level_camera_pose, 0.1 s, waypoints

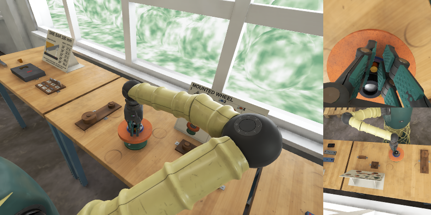R -97 623 610, 0 100 -1, -100 0 -5, 15. Base. Camera 760, 3 61 79, 100 -5 0
R476656402500600499400500495015 B500500500

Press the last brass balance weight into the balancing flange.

R476655402500600500400500496048
